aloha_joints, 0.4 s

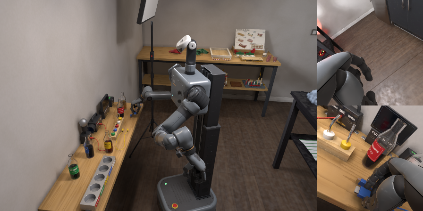R joints -40 19 10 130 14 -56 26, 335 -434 48, 5 8 -100, 88 -47 0, 11, tips 17 32 123, 25 63 125, 6 57 124, -13 42 56. L joints 47 0 74 114 -70 -104 61, 258 581 250, 26 3 -96, 85 -49 21, 10, tips 17 -28 108, 26 -65 109, 6 -44 75, -13 -41 67. Torso joints 718. Base. Camera 630 1294 1084, -24 -84 -49, -96 28 1
[0.818, 0.005, 1.294, 1.992, -1.221, -1.819, 1.065, 0.10, 0.017, -0.028, 0.108, 0.026, -0.065, 0.109, 0.006, -0.044, 0.075, -0.013, -0.041, 0.067, -0.697, 0.330, 0.177, 2.267, 0.247, -0.983, 0.460, 0.11, 0.017, 0.032, 0.123, 0.025, 0.063, 0.125, 0.006, 0.057, 0.124, -0.013, 0.042, 0.056, 0.718, 0.000, 0.000, 0.000]

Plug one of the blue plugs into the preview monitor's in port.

[0.818, 0.005, 1.294, 1.990, -1.221, -1.819, 1.066, 0.10, 0.017, -0.028, 0.108, 0.026, -0.065, 0.109, 0.006, -0.044, 0.074, -0.013, -0.041, 0.067, -0.678, 0.336, 0.222, 2.373, 0.235, -1.126, 0.535, 0.00, 0.019, 0.052, 0.116, 0.024, 0.052, 0.122, 0.006, 0.049, 0.120, -0.013, 0.042, 0.056, 0.718, 0.000, 0.000, 0.001]
